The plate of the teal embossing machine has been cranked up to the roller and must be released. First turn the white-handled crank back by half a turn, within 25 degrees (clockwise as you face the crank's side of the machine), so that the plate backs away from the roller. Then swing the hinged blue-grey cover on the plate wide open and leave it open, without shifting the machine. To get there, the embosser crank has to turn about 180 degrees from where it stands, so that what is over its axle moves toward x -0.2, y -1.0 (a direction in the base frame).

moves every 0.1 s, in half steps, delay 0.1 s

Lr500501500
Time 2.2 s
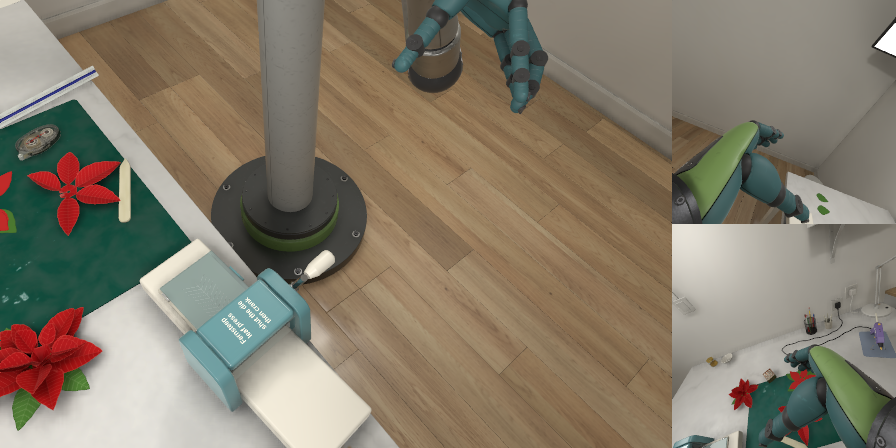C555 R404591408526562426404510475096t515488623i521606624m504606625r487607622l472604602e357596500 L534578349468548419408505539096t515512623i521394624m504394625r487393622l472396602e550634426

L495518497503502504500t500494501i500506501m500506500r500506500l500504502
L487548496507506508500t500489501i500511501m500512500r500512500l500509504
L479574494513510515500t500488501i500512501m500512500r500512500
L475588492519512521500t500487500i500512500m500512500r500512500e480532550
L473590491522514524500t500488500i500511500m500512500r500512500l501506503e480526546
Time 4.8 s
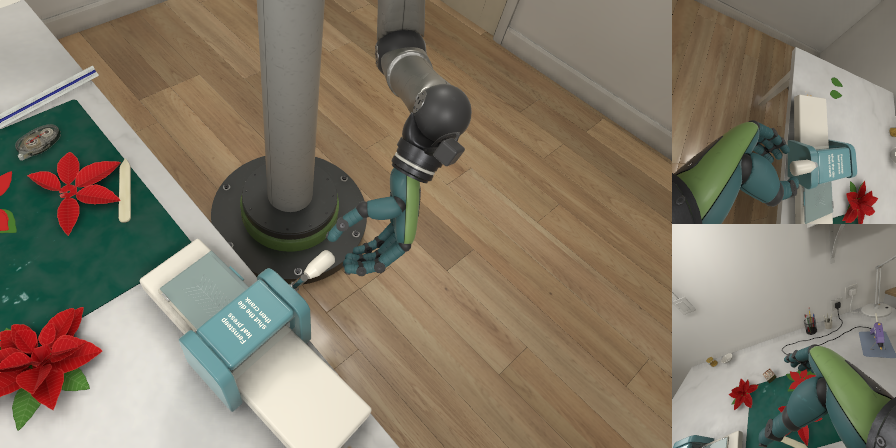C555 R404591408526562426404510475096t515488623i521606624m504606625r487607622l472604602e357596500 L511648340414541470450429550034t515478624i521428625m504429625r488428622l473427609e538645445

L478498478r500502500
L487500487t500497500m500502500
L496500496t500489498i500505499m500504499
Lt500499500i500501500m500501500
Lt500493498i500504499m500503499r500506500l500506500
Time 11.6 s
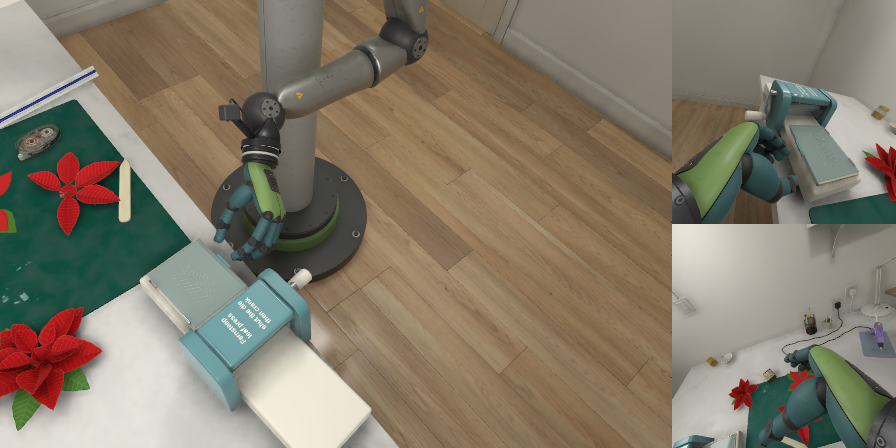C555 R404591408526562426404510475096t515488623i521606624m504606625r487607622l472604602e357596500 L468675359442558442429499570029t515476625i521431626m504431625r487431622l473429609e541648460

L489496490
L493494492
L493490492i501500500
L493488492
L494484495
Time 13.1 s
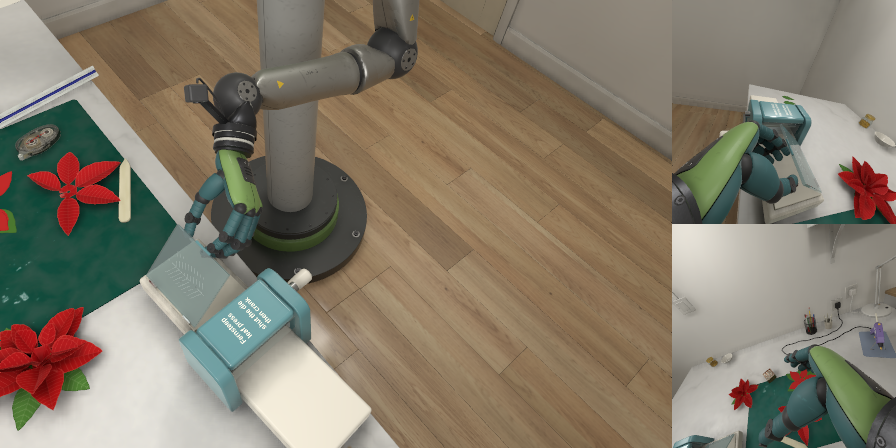C555 R404591408526562426404510475096t515488623i521606624m504606625r487607622l472604602e357596500 L459657349442558442429499570029t515476624i521431625m504431625r487431622l473429609e534646445

L462472463e461488461
L463480462i500501500e468482453
L465486463e478478449
L469492467e478480460
L471498472e476486472
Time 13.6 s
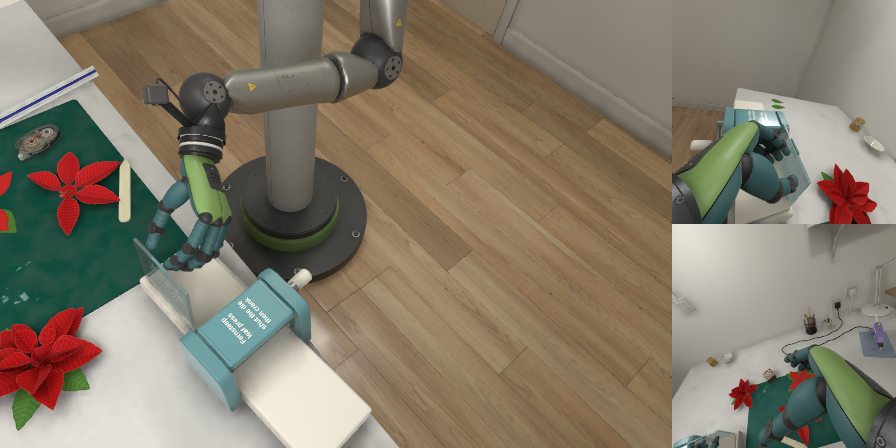C555 R404591408526562426404510475096t515488623i521606624m504606625r487607622l472604602e357596500 L448651338443558442429500570029t515475624i521431625m504431625r487431622l473429609e525641433

L478502478e482488478
L486502484e492488480
L493502492e497494487
hold
L500500500
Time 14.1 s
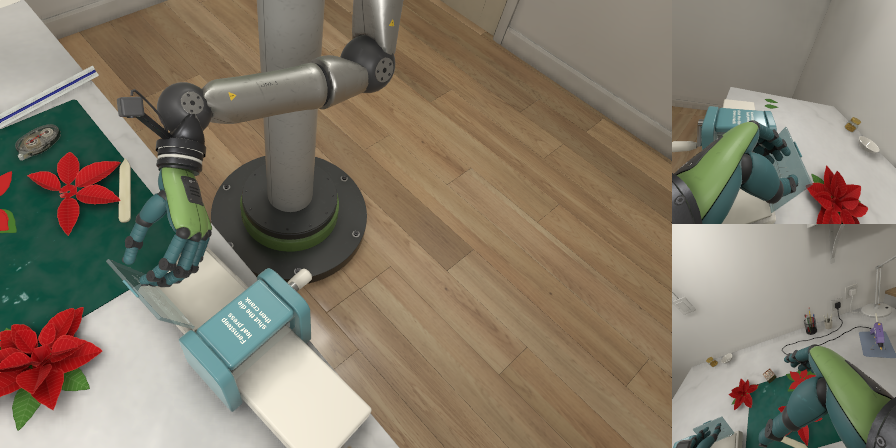C555 R404591408526562426404510475096t515488623i521606624m504606625r487607622l472604602e357596500 L445651335442558442429500570029t515475624i521432625m504431625r487431622l473429609e523639429

hold
L502498501t500503500i500497500m500497500r500497500l500497500
L511490510t500508500i500491500m500491500r500491500l500491500
L522480522t500513500i500486500m500486500r500488500l500486500
L532468534t500517500i500483500m500484500r500484500l500486500
L539458539t500518500i500483500m500483500r500484500l500487498
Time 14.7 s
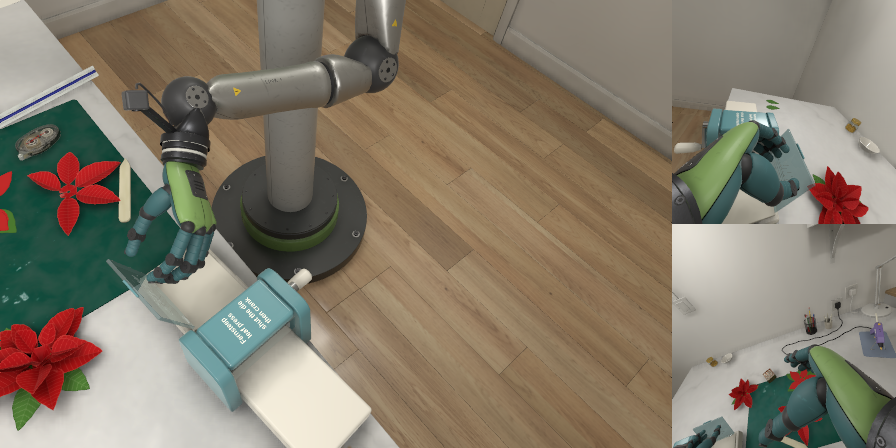C555 R404591408526562426404510475096t515488623i521606624m504606625r487607622l472604602e357596500 L448648338442558442429499570050t515485624i521420626m504420625r487420622l473417610e527640431

L543450544t500518500i500483500m500483500r500484500l500488496e544506515
L546446547t500517499i500487500m500483500r500485500l500487494e545504513
L544446546t500512498i500491499m500487500r500486500l500489495e540502513
L539450542i500493499m500493500e533502510
L531460533l499494497e525500508
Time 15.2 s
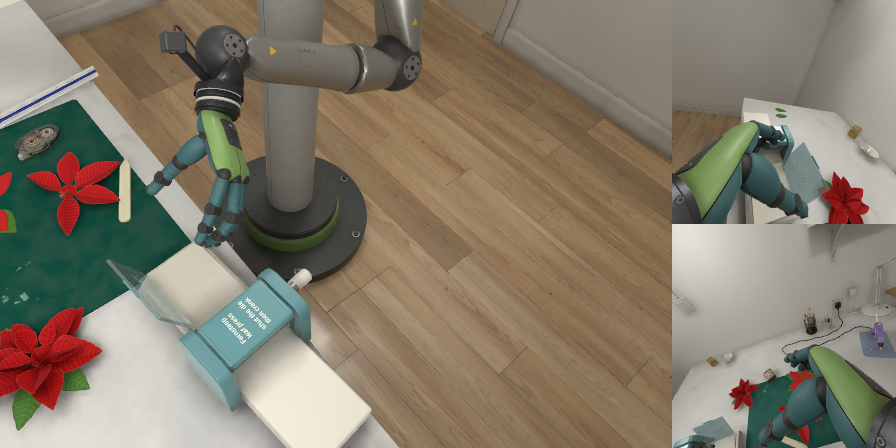C555 R404591408526562426404510475096t515488623i521606624m504606625r487607622l472604602e357596500 L460634350442558442429500570096t515510623i521398625m504395625r487395622l473400605e538642435

L522470522e516500504
L513484511t500501500
hold
hold
hold
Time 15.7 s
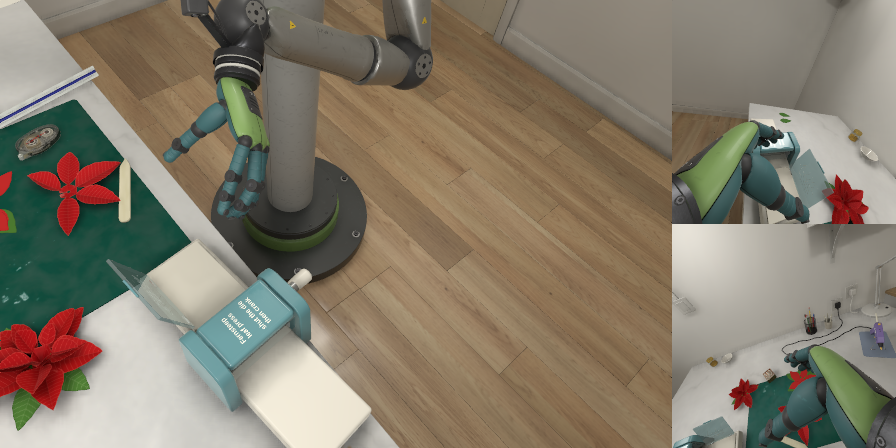C555 R404591408526562426404510475096t515488623i521606624m504606625r487607622l472604602e357596500 L464629354442558442429500570096t515513623i521395625m504394625r487393622l472395602e540642436

hold
hold
hold
hold
hold
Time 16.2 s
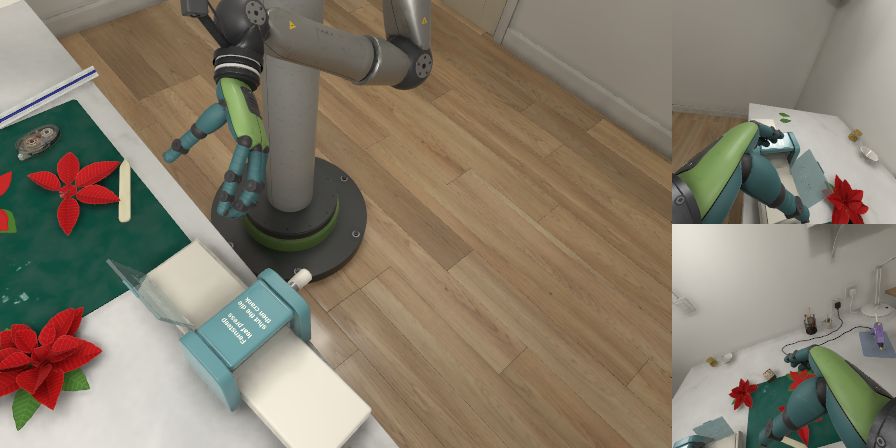C555 R404591408526562426404510475096t515488623i521606624m504606625r487607622l472604602e357596500 L464629354442558442429500570096t515512623i521395625m504394625r487393622l472395602e540642436

hold
hold
hold
hold
hold
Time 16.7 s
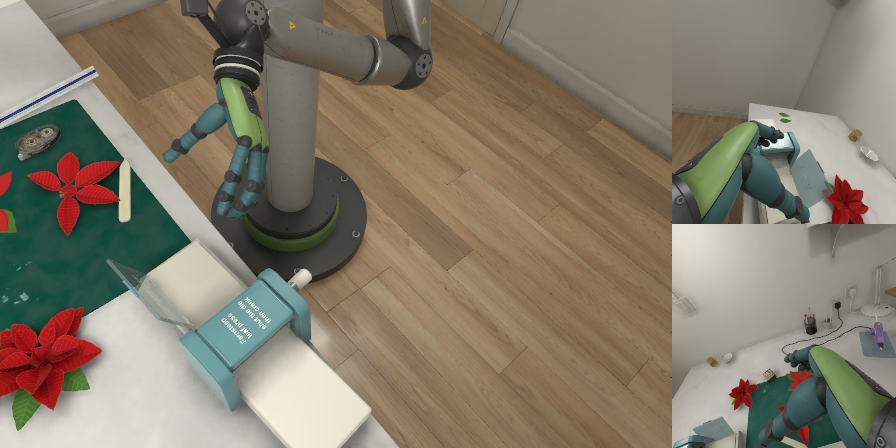C555 R404591408526562426404510475096t515488623i521606624m504606625r487607622l472604602e357596500 L464629354442558442429500570096t515512623i521395625m504394625r487393622l472395602e540642436

done
